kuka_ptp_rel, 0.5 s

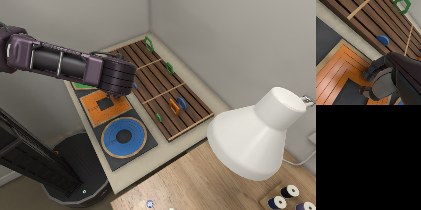R joints 71 56 -119 128 35 -73 110, 316 -196 896, -36 7 -93, 86 -36 -36, 15, tips 13 25 105, 20 53 106, 6 53 105, -8 34 55, -18 33 50. Torso joints 795. Base. Camera 78 -711 1567, 42 40 -82, 68 -73 -1

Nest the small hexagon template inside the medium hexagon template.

PTP_REL {A1 7.62, A2 -8.58, A3 3.60, A4 -9.51, A5 7.70, A6 0.72, A7 -4.80}
